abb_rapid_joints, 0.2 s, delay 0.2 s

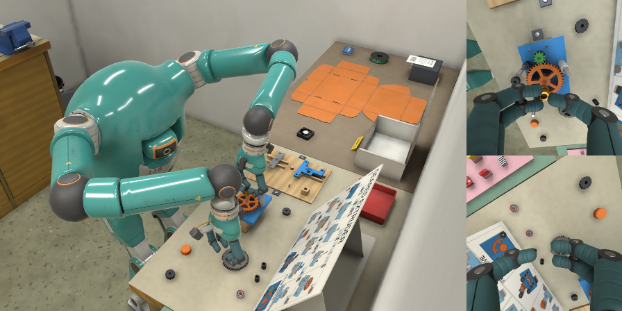R joints 118 65 -80 87 104 -92 -113, 558 -207 979, 0 0 -100, -95 32 0, 19, tips 0 -19 130, 12 17 130, -12 18 130. L joints 130 46 -91 96 -65 78 64, 467 7 966, -5 -8 -100, 99 -16 -4, 5, tips 0 13 130, 12 -10 131, -12 -8 131. Torso joints 409. Base. Camera 937 -683 1783, -46 62 -64, 80 61 1
T_ROB_R: MoveAbsJ [117.5,65.2,-80.0,87.4,103.6,-92.1,-113.2], vmax, fine, tool0;
T_ROB_R: g_MoveTo 19.1;
T_ROB_R: Set_thumb [0.0,-18.8,129.7];
T_ROB_R: Set_index [11.5,16.9,130.3];
T_ROB_R: Set_middle [-11.5,17.7,130.4];
T_ROB_L: MoveAbsJ [130.1,46.3,-90.6,96.0,-65.2,77.8,64.3], vmax, fine, tool0;
T_ROB_L: g_MoveTo 5.2;
T_ROB_L: Set_thumb [0.0,13.1,129.6];
T_ROB_L: Set_index [11.5,-10.4,130.7];
T_ROB_L: Set_middle [-11.5,-8.0,131.4];
Set_torso [409.3];
Set_base [0.0,0.0,0.0];

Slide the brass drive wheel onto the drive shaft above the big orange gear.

T_ROB_R: MoveAbsJ [117.6,65.1,-80.0,87.4,103.6,-92.2,-113.2], vmax, fine, tool0;
T_ROB_R: g_MoveTo 18.7;
T_ROB_R: Set_index [11.5,17.0,130.3];
T_ROB_R: Set_middle [-11.5,17.0,130.3];
T_ROB_L: MoveAbsJ [128.7,46.1,-91.3,96.8,-66.6,76.2,64.8], vmax, fine, tool0;
T_ROB_L: g_MoveTo 0.0;
T_ROB_L: Set_thumb [0.0,-3.8,118.6];
T_ROB_L: Set_index [11.5,6.7,119.7];
T_ROB_L: Set_middle [-11.5,3.0,125.4];
Set_base [-0.1,0.1,0.0];
